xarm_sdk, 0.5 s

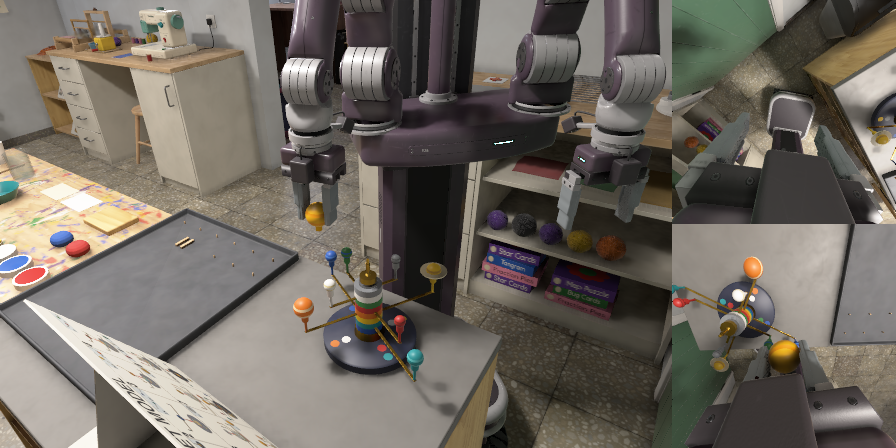R 305 -336 234, -1 -1 -100, -57 -82 2, 42. L 396 119 218, 0 0 -100, 0 -100 0, 94. Base. Camera 990 -377 621, -85 9 -51, 14 99 -6
right.set_servo_cartesian([304.9, -335.9, 234.3, 179.1, 0.4, -35.1])
right.set_gripper_position(377)
left.set_servo_cartesian([395.8, 119.0, 217.7, -179.9, 0.1, 0.0])
left.set_gripper_position(850)
base.move(0.0, 0.0, 0.0)

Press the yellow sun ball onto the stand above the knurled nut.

right.set_servo_cartesian([386.6, -279.7, 233.8, 180.1, 0.2, -35.0])
right.set_gripper_position(286)
left.set_servo_cartesian([396.2, 119.1, 217.5, -180.0, 0.1, 0.0])
